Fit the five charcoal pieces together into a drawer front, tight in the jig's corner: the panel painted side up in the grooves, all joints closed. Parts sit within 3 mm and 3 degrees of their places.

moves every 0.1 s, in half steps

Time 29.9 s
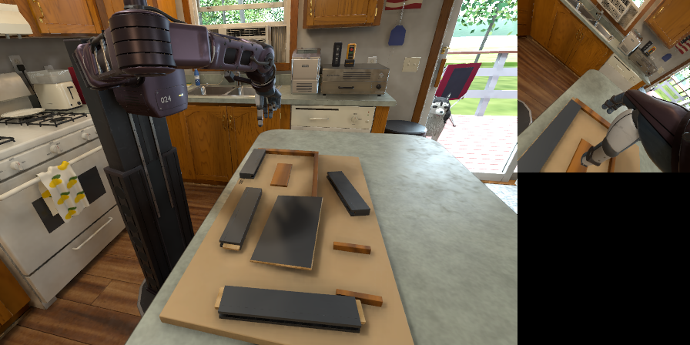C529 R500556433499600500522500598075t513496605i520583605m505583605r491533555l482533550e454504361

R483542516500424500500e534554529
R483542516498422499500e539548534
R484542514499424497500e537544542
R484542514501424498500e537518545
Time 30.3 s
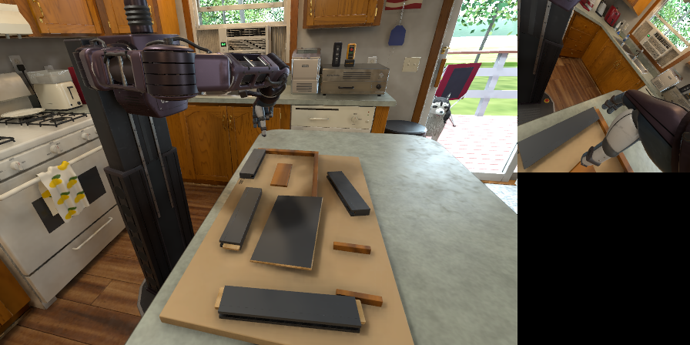C529 R497563435500600500477500597075t513496605i520583605m505583605r491533555l482533550e460514367

R482542513500424500500e538496552
R482540513498424499500
R483540516498424499500
R484542514500426500500
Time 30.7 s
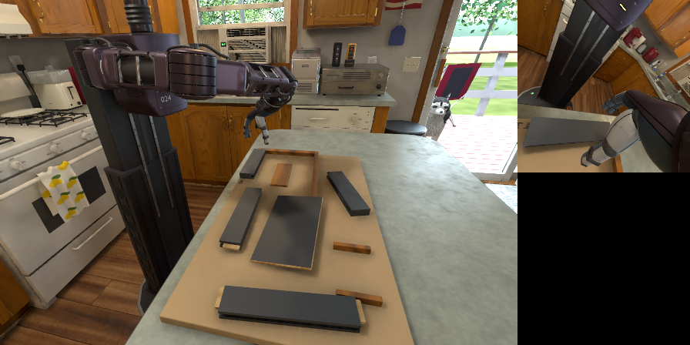C529 R494571437500600500431500573075t513496604i520583605m505583605r491533555l482533550e467517378

R485538512500434500500
R486530509498444499500
R489522508498458499500e519460553
R493514505498472499500e513466541
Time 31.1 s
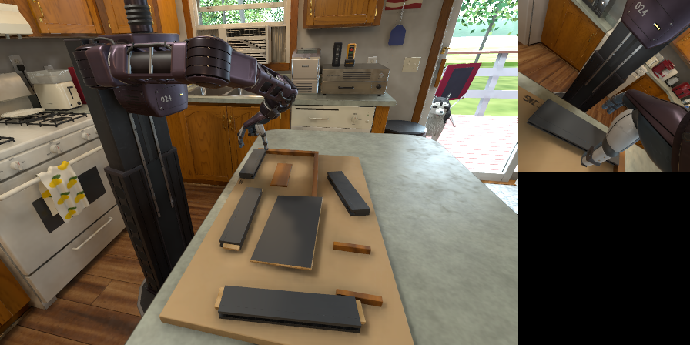C529 R491579439500600500406500534075t513496605i520583605m505583605r491533555l482533550e473511390

R495510504500480500500e507480529
R495508504500482500500e505490521
Re502494513
hold
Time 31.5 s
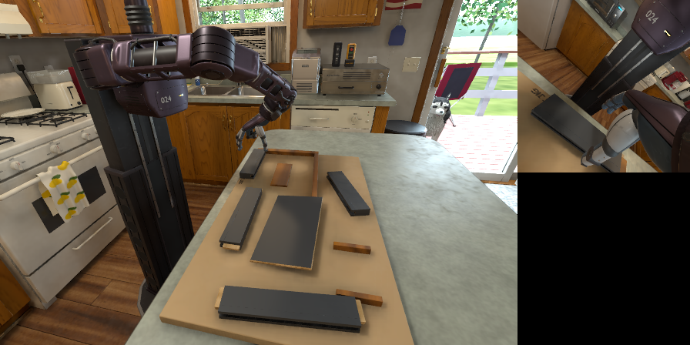C529 R490581439500600500403500523075t513496605i520583605m505583605r491533555l482533550e474508394

hold
R497500501
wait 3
R498500504
R497500505500498500500
hold
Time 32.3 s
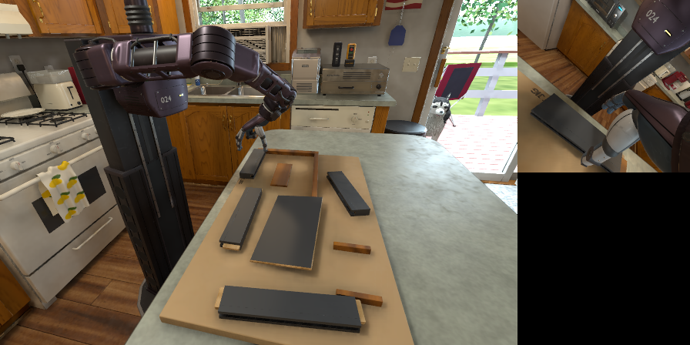C529 R490581440500600500403500522075t513496605i520583605m505583605r491533555l482533550e474508395

hold
hold
R501522498t500505500i500495500m500496500
R503544495e500542496
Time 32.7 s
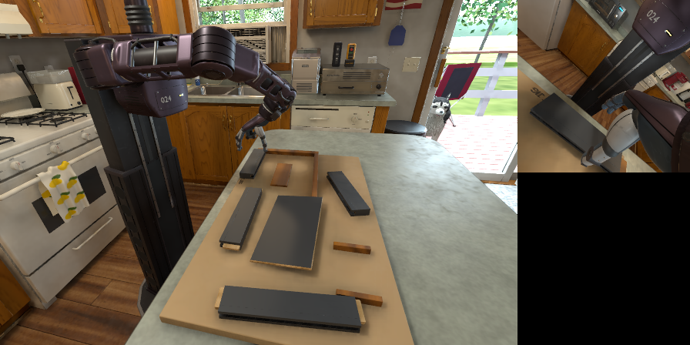C529 R490582440500600500402500522074t513496605i520582606m505583605r491533555l482533550e474509395

R503554495t500505500m500495500
R501546498t500504500i500496500m500495500
R499528502t500505500i500498500m500498500
Rt500515500i500493500m500493499r500501498l500501499
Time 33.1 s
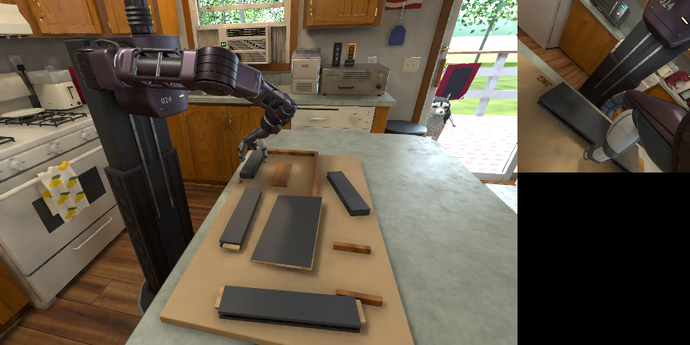C529 R491591439499600500402499522061t513503605i520576606m505577605r491533555l482533550e474517395

R499502502t500504500i500499500m500497500r500501500l500501500
Rt500512499i500493500m500492499r500500499l500500499
Rt500498500i500492500m500491501r500500501l500499501
R499498502i500489500m500488500
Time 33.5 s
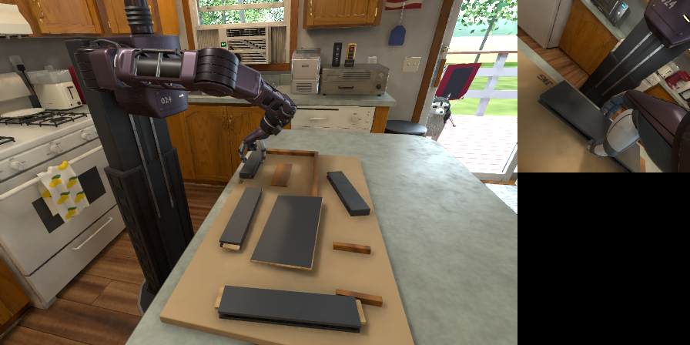C529 R491592439500600500402500522044t513512604i520570606m505569605r491534554l482533549e474517395

Ri500489500m500490500r500500501
Rt501516498i500496499m500496498r500500499l500500499
Rt502533492i499493498m500493497r500500497l501500498
Rt504544485i499489497m500489495
